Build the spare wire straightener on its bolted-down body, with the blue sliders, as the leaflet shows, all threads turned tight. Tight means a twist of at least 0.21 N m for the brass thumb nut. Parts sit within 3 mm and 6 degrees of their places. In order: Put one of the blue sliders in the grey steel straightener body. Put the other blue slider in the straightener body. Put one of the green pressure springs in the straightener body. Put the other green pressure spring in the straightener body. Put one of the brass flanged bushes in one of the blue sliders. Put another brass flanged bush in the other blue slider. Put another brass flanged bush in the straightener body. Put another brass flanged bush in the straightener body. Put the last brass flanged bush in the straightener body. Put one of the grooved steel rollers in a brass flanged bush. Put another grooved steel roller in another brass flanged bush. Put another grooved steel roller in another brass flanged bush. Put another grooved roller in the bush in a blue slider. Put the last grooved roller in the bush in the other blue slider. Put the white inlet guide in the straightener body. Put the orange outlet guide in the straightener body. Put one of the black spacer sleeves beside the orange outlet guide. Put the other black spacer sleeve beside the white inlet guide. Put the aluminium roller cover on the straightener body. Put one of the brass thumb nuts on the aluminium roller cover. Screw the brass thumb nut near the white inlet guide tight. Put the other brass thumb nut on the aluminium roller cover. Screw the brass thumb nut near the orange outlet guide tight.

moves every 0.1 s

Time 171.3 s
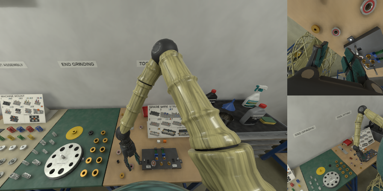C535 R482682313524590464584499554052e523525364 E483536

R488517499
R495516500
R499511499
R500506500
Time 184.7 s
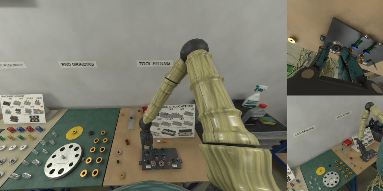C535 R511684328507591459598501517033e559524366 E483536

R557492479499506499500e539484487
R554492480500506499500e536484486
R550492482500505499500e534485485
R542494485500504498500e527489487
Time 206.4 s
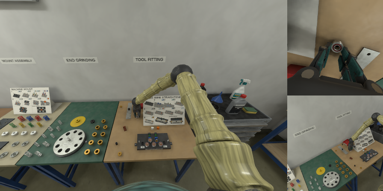C535 R483699435499598521400500496032e554556377 E483536

R500489500e505495499
R500479500e506487497
R500471498e508482496
R499463491e511473493
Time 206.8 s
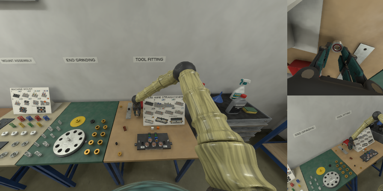C535 R483691434499598522400500496032e557551376 E483536

R500462481e511468491
R501466468e510466489
R503473457e509465488
R508479450e510466487
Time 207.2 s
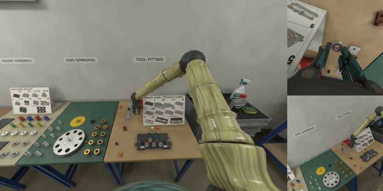C535 R483678424499598522400500496032e561536371 E483536

R515484447e513469486
R525494449e517477488
R532502453e521484490
R537509456e524491492
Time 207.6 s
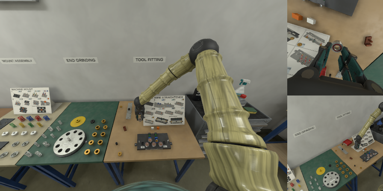C535 R492673403499597522400500496032e569525366 E483536

R540512457e528497493
R541512458e531501494
R540512459e534505494
R538511462e535508494
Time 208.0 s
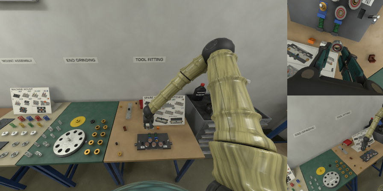C535 R511678382499598522400499496032e583525363 E483536

R535511465e533510494
R528509470
R523507476
R516506483
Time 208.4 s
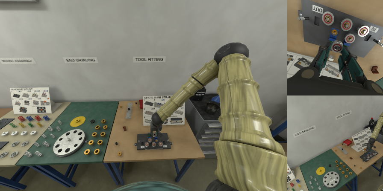C535 R524682368499598522400500496032e596529360 E483536

R511506488500500500500
R506506493
R503505496
R501504499
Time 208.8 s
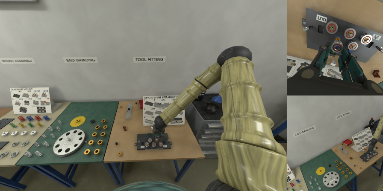C535 R528685365499598522400499496032e600532360 E483536

R499503500
R499502500
R499501500
hold
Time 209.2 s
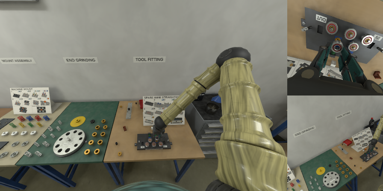C535 R528686365499598522400500496032e599533360 E483536

R500500499
hold
hold
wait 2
R499500499499500499500
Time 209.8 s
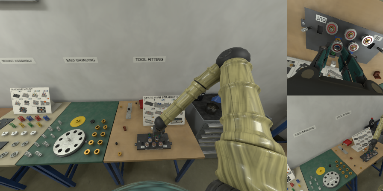C535 R528686365499598522400499496032e599533360 E483536

R499501498
R499503499
R500505500e503508502
R500505500e504508502
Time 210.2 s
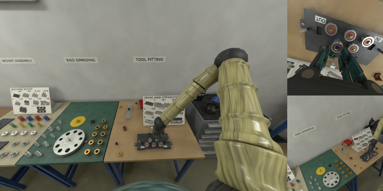C535 R528688364500598521400500496032e599534361 E483536

R500505500e501506502
R500505500
R500505499
R500504499
